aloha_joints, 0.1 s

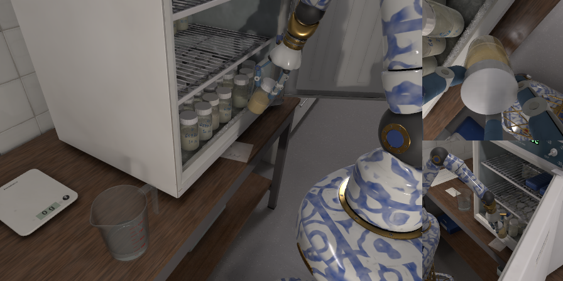R joints 79 24 -16 112 33 37 98, 100 -476 156, 22 -21 -95, -77 56 -30, 42, tips 0 -38 148, 17 22 157, -17 12 156. Torso joints 524. Camera 470 318 576, -18 -79 -59, -98 22 1
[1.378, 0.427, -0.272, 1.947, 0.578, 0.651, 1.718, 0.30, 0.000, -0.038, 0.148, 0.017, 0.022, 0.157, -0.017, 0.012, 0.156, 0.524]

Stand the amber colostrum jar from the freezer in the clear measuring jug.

[1.247, 0.304, -0.308, 2.079, 0.440, 0.643, 1.775, 0.19, 0.000, -0.023, 0.144, 0.009, 0.008, 0.154, -0.013, 0.007, 0.155, 0.524]
